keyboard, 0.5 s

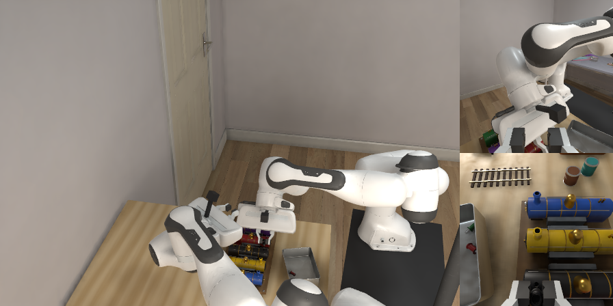R 98 1164 1207, -15 67 -73, -98 0 20, 10. L -13 987 1156, 76 -1 65, 65 0 -76, 20. Camera 1248, -1 56 83, 100 2 0

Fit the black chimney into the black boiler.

R> a2 f10 s5 x10
